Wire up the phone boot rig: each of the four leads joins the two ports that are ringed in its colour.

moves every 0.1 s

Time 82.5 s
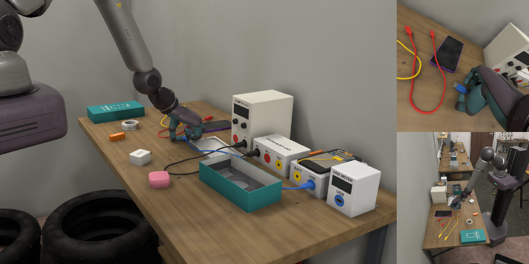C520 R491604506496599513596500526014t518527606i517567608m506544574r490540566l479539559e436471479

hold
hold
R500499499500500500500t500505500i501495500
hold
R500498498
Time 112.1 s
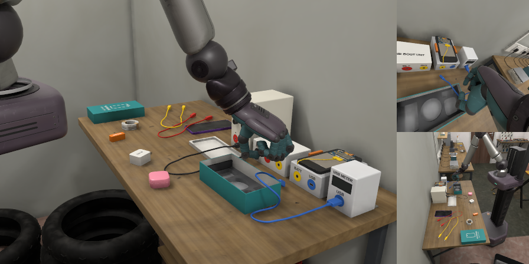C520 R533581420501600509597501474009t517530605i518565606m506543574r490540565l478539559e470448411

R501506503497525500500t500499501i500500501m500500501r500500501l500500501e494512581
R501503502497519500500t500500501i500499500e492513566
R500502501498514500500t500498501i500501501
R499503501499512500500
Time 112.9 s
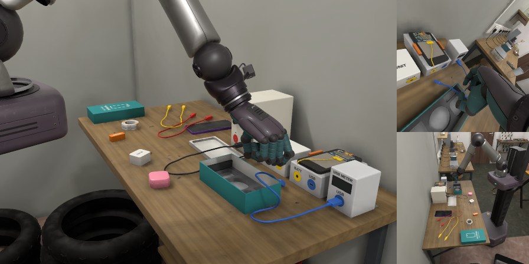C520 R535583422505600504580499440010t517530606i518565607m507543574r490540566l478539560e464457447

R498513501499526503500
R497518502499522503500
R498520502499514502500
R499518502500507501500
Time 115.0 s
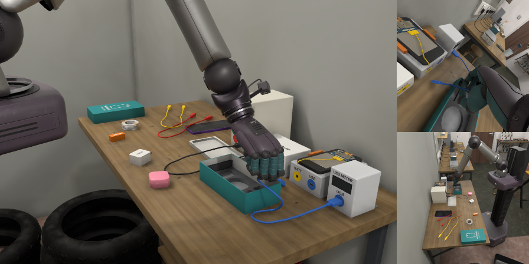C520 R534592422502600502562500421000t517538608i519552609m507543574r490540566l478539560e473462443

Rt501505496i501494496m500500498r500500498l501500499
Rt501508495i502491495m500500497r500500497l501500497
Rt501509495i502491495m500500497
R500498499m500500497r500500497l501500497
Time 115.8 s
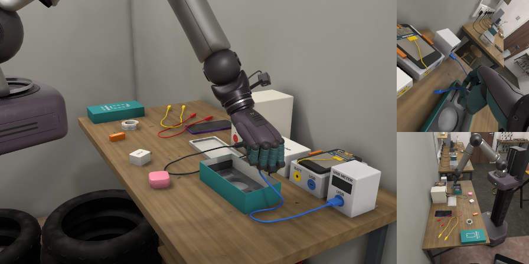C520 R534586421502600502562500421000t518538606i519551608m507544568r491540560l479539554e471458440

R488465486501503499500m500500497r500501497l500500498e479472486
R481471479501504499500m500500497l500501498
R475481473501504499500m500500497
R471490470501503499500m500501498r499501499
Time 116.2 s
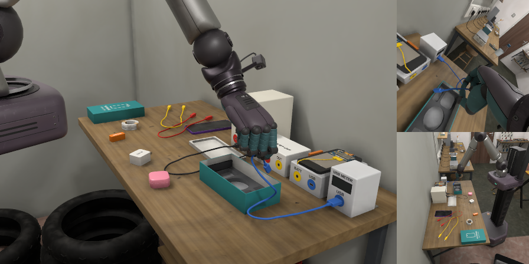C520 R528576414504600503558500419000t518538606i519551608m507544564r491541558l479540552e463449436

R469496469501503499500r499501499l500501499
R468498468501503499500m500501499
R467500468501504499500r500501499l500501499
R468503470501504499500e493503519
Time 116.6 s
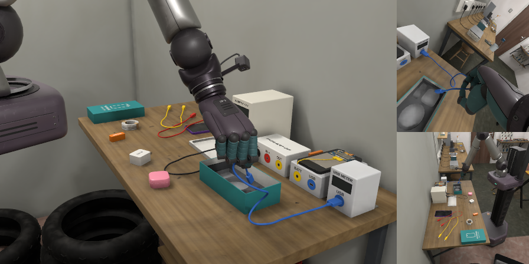C520 R517576403505600504555500416000t518538606i519551608m507545563r490542556l478541551e459446436

R471509474500504499500r500501499e498514530
R475515479500503499500r500501499e505519529
R477522482500503499500e516517508
R478529486500503499500
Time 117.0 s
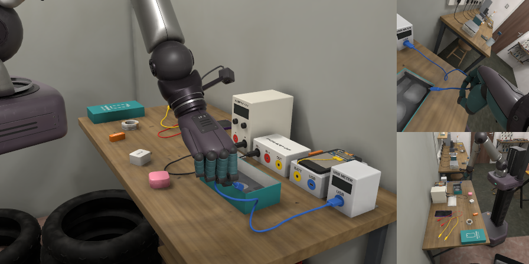C520 R509582395507600504552500414000t518538606i519551608m507545563r490543556l478541551e460451444

R480535489501504499500
R482538492501503498500
R484539494502503498500
R485537496
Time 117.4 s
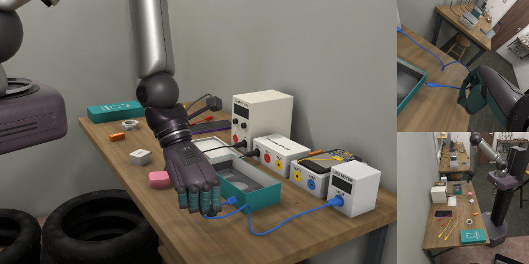C520 R503595392508600504548500412000t518538606i519551608m507545563r490543556l478541551e473458435

R488531497501502499500
R490524498
R493516498
hold
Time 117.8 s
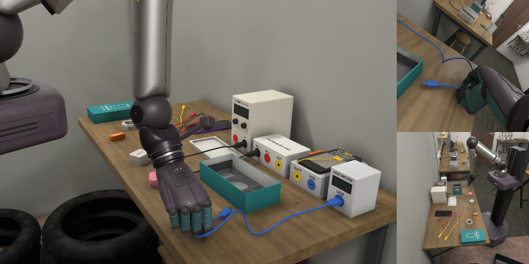C520 R500603392509600505547500412000t518538606i519551608m507545563r490543556l478541551e481466431

hold
R499500499
hold
hold
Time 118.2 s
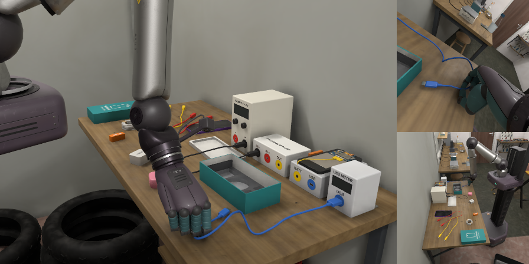C520 R499604392509599505547500412000t518538606i519551608m507545563r490543556l478541551e482467431

hold
Rt501507496i501494496m500500501r500500501l500500501
Rt500501498i500503498m500500502r500499504l500500503
R499500499t500493501i499512500m499499506r500498508l501498507
Rt500490501i498515501m499499510r500498505l500499505
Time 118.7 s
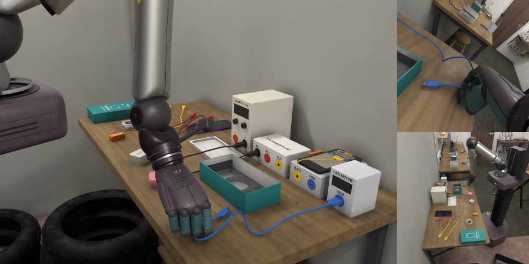C520 R499604391509599505547500412001t517535606i519558607m506544567r490541561l479540556e482467431

Rt500488501i498514501
Rt500494500i499506500m500500505r500500502l500500502
Rm500500502r500500502
Ri500499500
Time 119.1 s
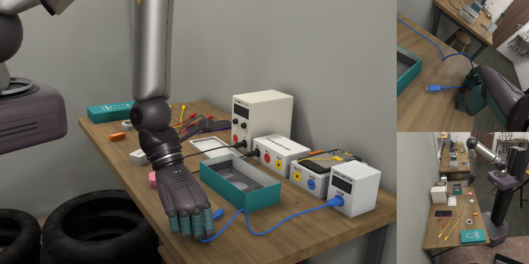C520 R499604391509599505547500412013t517527606i517567607m506544574r490541564l478540558e482467431

R502499503500498499500t500501500m500500501r500500502l500500501
R508499508501494499500
R514498514501488499500l500499501
R519497517501483499500r500500501l501499501
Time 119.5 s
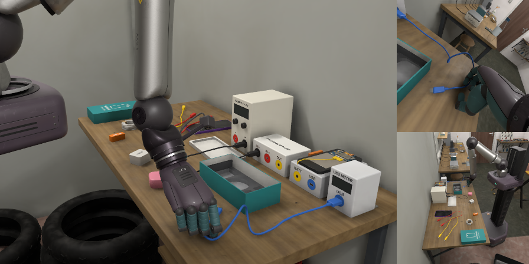C520 R503604395509599506555500416012t517528606i517567608m506543574r490540566l478539559e482467430

R521497520501479498500
R522496521501478498500
R520496521501480499500
R516497517501486499500
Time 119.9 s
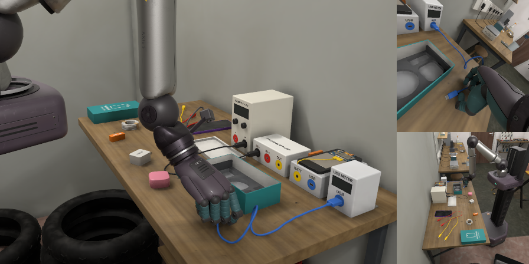C520 R510603402508599509574500432012t517528606i517567608m506543574r490540566l479539560e482465428

R510498512501492499500
R505498506
hold
hold
R499500500500500500500
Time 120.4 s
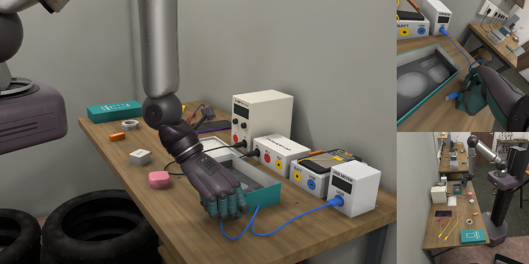C520 R512602405509599510577500436012t517528606i517567608m506543574r490540566l479539560e481465428

hold
R498500505500498500500t500498500i500502500
R496500515500494500500
R494500522499491500500t500498500i500501500
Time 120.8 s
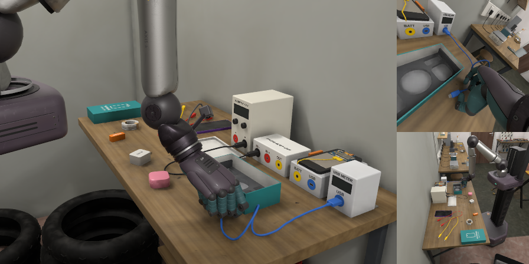C520 R511602408508599511579500439014t517527606i517568608m506544574r490540566l479539560e481465428

R494500522499489500500
R495501516500491500500
R497504508500494500500
R496505501500491500500
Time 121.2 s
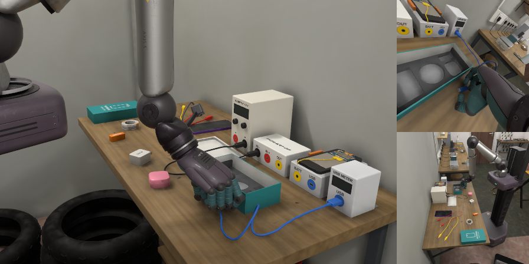C520 R510603413507599511585500448015t517526606i517568608m506544574r490540566l479539560e481465431

R493503496500480500500
R489501493501470500500
R487500491501463500500
R486500490501461500500
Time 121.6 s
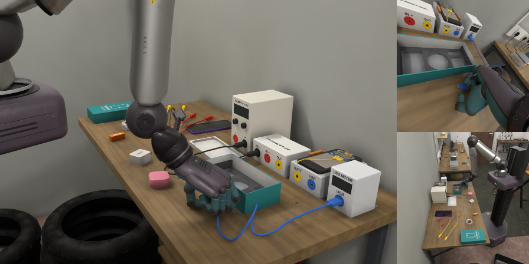C520 R506604411503599512598500481015t517526606i517568608m506544574r490540566l479539560e485467419

R488499490501461500500
R490499491501469500500
R494499494500481500500
hold
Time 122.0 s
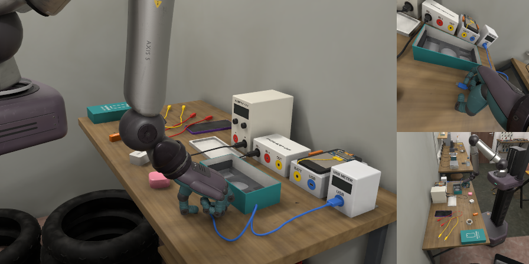C520 R503604408498599513599500514015t517526606i517568608m506544574r490540566l479539560e486467406

hold
hold
hold
R503499501501494500500t500502500i500498500
R506500501501489500500t500504499i500496499m500500498r500500498l500500498
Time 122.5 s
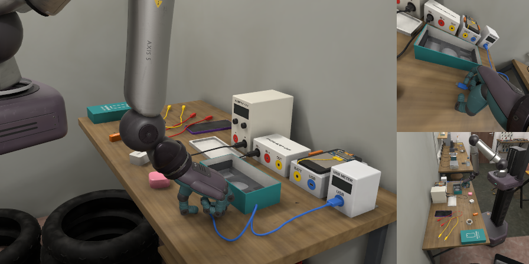C520 R504604409498599513599500517015t517526606i517568608m506544574r490540566l479539560e486467405

R506501500501489500500t500502500i500499500m500500499r499500500l500500499
R503502499500494500500t500504499i500496499m500500498r500500498l500500498
Rt500499500i500499500m500500501r500500501l500500501
Rt500502499i501496499m500500499r500500499l500500499
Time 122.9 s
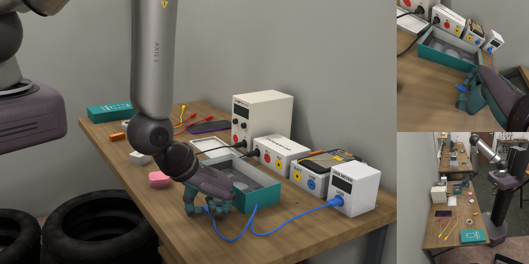C520 R505604409496599513597500526009t518530605i518564607m506543573r490540565l479539558e486467402

Rt500505499i501494498m500500497r500500497l501500497
Rt500504499i501496499r500500497l501500497
Rt500502500i500499500m500500497r500500497
Rt500501502i500498502m500500504r500500504l500500503
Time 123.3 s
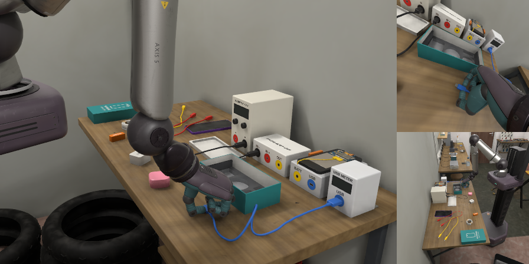C520 R505604409496599513597500526004t518533604i519560606m506543569r490540562l479539556e486467402

R500499500t500502502r500500504
R499499500t500498502i500497502
Rt500504498i500497498
R499500500t502515492i503487492m500500498r500501498l500500498
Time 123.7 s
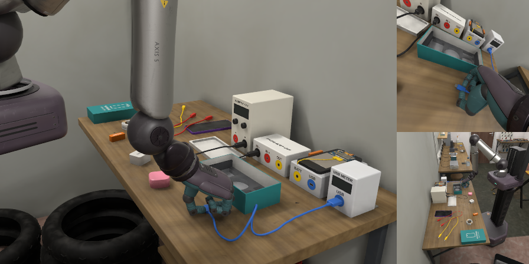C520 R505604409497599513597500526003t518533606i518559608m506543574r490540566l479539559e486466402

Rt504525484i505480484m500500497r500500497
Rt504526482i504477482m500500497l501500497
Rt504526482i501476482m500500497r500500497l501501497
R499498500i504475481m500500497r500500497
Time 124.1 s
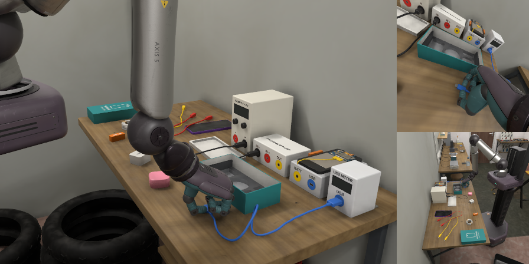C520 R505604409497599513597500526001t517535606i519559608m506543570r490540563l479539556e486467402

R499492500t504527480m500500497r500500497l500500498
R500484499t504526480m500500497r500500497l500500498
R504472495500502500500
R509462491501505500500i506474479m500500497r500501497l500501498
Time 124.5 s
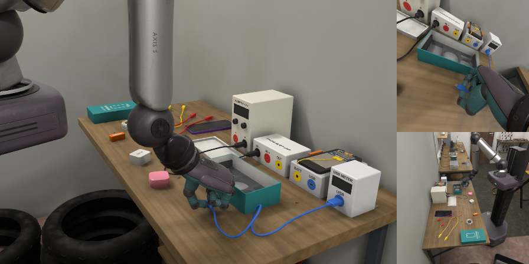C520 R506599408497599513597500525000t518536606i519559608m506543567r491540559l479540553e482462402

R515459486503515500500
R521461484505525500500
R526468484506533499500m500501498r499501499l500501499
R531475486506536499500
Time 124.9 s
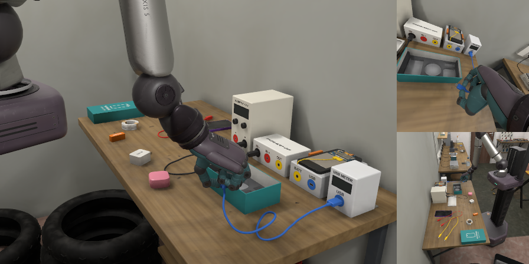C520 R513586404500598518600499500001t518536606i518559608m506544564r490541557l479541552e472450401

R535482490506536498500
R538488495505536497500m500501499r500501499
R539494502505536497500
R538500509504537496500
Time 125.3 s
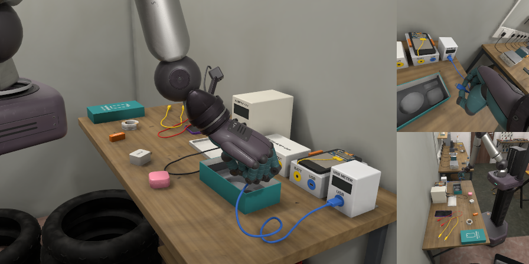C520 R527581402512597522590499457001t519536606i518559608m506545563r490542556l478541551e470449412

R534507517504537496500
R531512523503536495500
R529516527502534495500
R528518528501531495500
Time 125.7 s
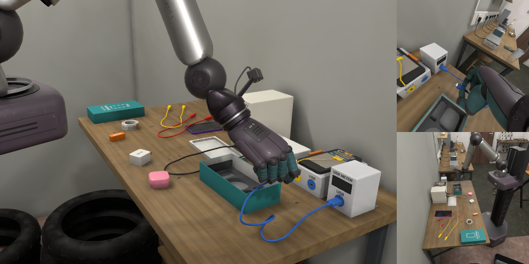C520 R539585408525595519563499423001t519536606i518559608m506545563r490542556l478541551e471460442

R528518529500521495500
R527517528500511496500
R522515521
R516513513
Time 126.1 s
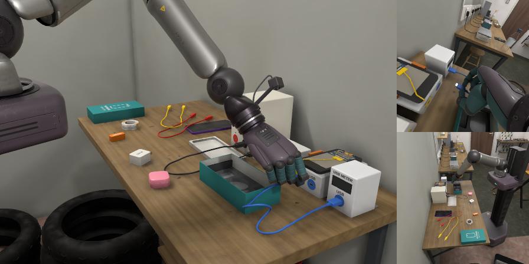C520 R548591418532594514547497412001t519536606i518559608m506545563r490542556l478541551e464484470

R510508507
R504504503
hold
hold
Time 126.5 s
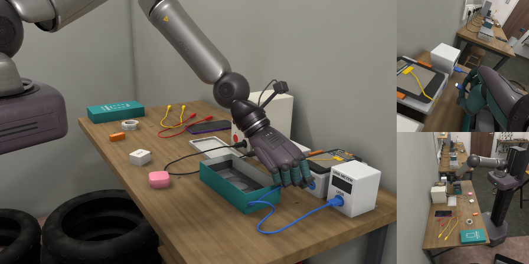C520 R550593420532594514547497412001t519536606i518559608m506545563r490542556l478541551e463489473

hold
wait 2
R502503500498498504500
R504506502495495508500
R506509504493493512500
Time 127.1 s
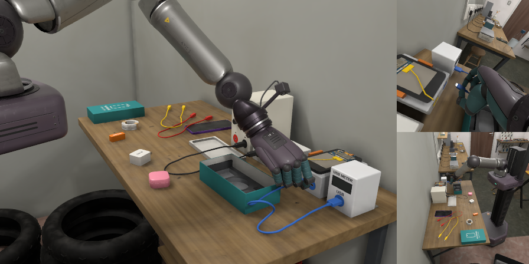C520 R551594420528595513549497413001t519536606i518559608m506545563r490542556l478541551e463492474

R507509504492492513500
R508509504493494512500
R509508504494495508500
R509505504497497505500
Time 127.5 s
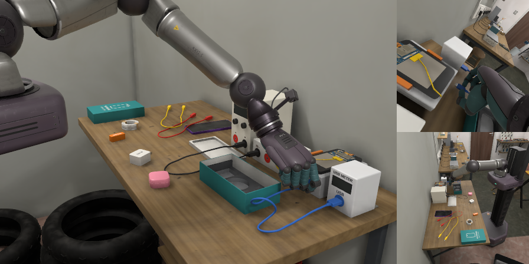C520 R553598422514599505557496418001t519536606i518559608m506545563r490542556l478541551e463500476

R508502504499499502500
R507500503500503501500
R506500504500506500500
R506499505500510499500
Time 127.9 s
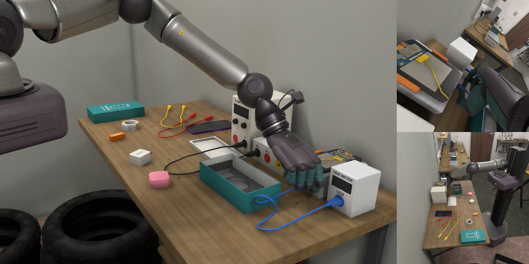C520 R556599423512599504555497417001t519536606i518559608m506545563r490542556l478541551e463505477

R506499505500511499500
R506499504500509499500t502526480i506474478r500501499
hold
hold
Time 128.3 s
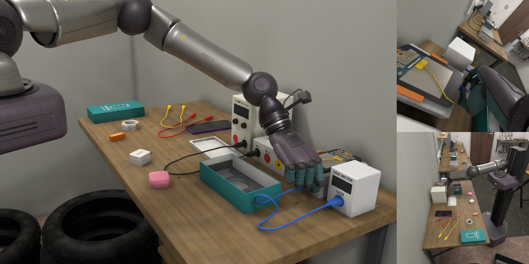C520 R557599424513599502546496411001t516536606i519560608m506545563r490543556l478541551e462511478

hold
R501499502
R501499502500501500500
R499499504500507500500
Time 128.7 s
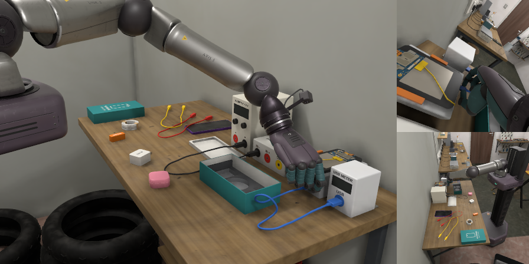C520 R557599424513599502544496410001t515537606i519560608m506545563r490543556l478541551e462511478

R497499506500513500500t506525481
R498499506500512500500
R501499506
R504499506
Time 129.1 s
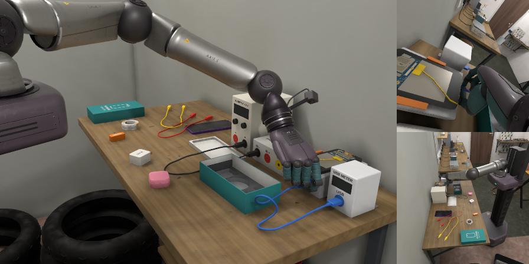C520 R557599425513599500533496406001t516537606i519560608m506545563r490543556l478541551e461515479

R505499506
R506499506501499499500
hold
R504499505
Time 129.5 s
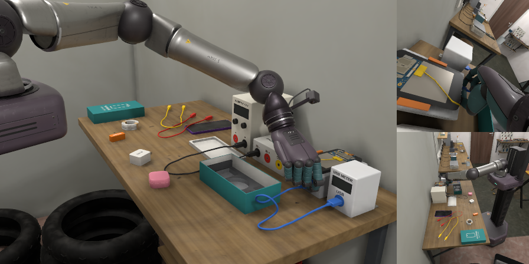C520 R557599425513599500532496405000t515538606i519561609m506545563r490543556l478541551e462516478

hold
Rt507523483i506472477
hold
hold
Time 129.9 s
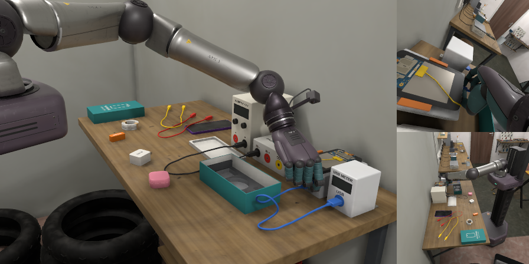C520 R558599426513599500533496406000t515538606i518561609m506545563r490543556l478541551e462516478

hold
hold
hold
hold
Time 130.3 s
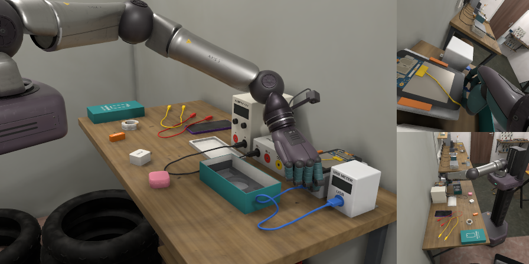C520 R558599426513599500533496406000t516538606i518561609m506545563r490543556l478541551e462516478

hold
R499499501t505520486i506475480
R498500498t502509495i502488493
R497500497t500499500i500501500
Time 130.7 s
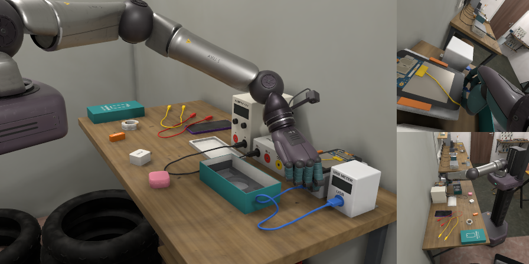C520 R558599426513599501533496406001t516537606i518560609m506545563r490543556l478541551e462515478

R497499497t500497500i500503500
R493493496t500495501i500505500
R489485494t500490500i499508499m500499504r500498504l500499502
R483472492500499500500t500492500i499504499m500498507l500498505
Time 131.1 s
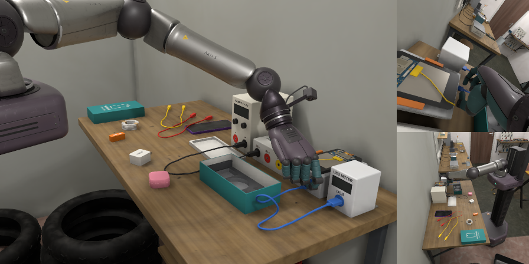C520 R555596424513599501533496406011t516530606i518567608m506544565r490542558l478541552e461513479

R479461492501497500500m500499508r500498507
R475455494502491499500t501499501i500499500m500500507
R472455497503485497500m500500505l501500502e476437502
R468460502504481497500r500500502
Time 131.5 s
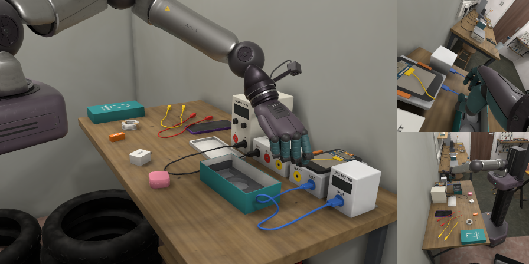C520 R547581423515599505544498410013t517527607i517567608m506544573r490541563l478539557e455496481

R466465505504481497500r500500502l501500502
R468473506503485498500r500500502l500500502
R474481506502490498500r500500502
R484489504l500500501
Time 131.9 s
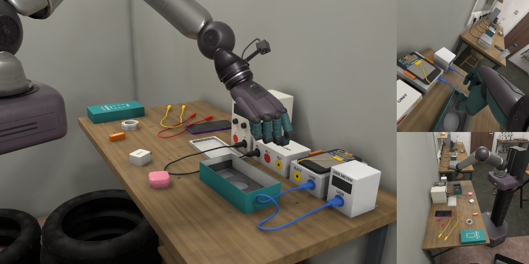C520 R536572425516598511559500419013t517527607i518567608m506543574r490541566l478539559e447473475

R493495502500498500500
hold
hold
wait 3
R500499498
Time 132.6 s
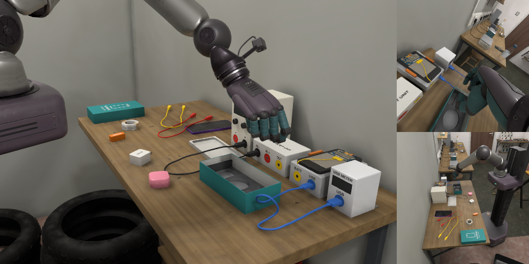C520 R535571425516598511560499420013t517527607i518567608m506543574r490541566l479539559e445471475

hold
hold
hold
R505507498t500502500i500499500
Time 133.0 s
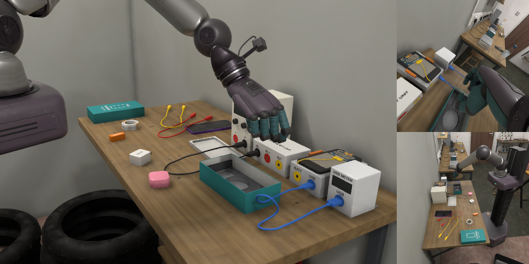C520 R536571425516598511560500420013t517527607i518567608m506543574r490541566l479539559e445471475

R511515496501501500500t501506498i501494498m500500499r500500499
R521527494501501499500t500503500i500497500m500500501r500499500
R528536492501502499500t501508497i501492497m500500499r500500499l500500499
R532543491501503499500t500499501i500500501m500500501r500500501l500500501
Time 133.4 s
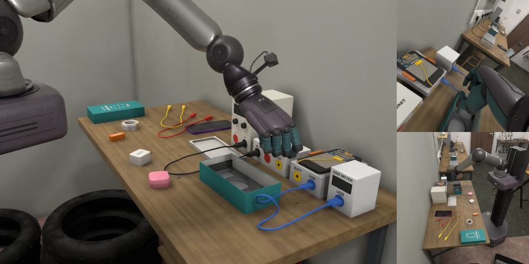C520 R543581423517598512558500419004t518534605i518561606m506543573r490540565l478539559e453477474

R532545492501503499500t500504498i501494498m500500499r500500499l500500499
R525542495501503499500t499496501i499503501m500500501r500500501l500500501
R517537498i499503501
R509529500501501499500
